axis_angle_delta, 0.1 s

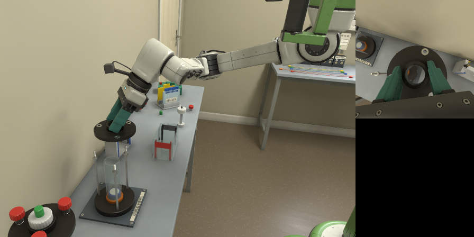R 877 319 244, 45 30 -84, 56 -83 0, 49. Base. Camera 546 929 619, 20 -86 -46, -97 -25 5

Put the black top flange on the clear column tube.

position: -1.4 4.7 -0.1; rotation: 0.09 -0.30 0.95 1.6; gripper: 4.1
base: 0.0 0.0 0.0
